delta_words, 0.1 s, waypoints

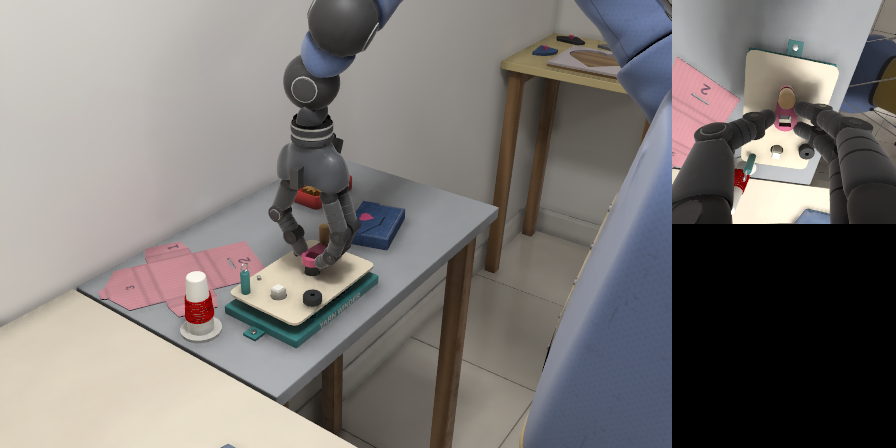R -31 574 948, 0 100 1, 87 1 -50, 24, tips 0 -23 176, 15 23 178, -15 24 178. Camera 653, 0 49 87, 100 -1 0

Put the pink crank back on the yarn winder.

R left 1 down 3 cw 1 close 15t500511496i500491497m500490497
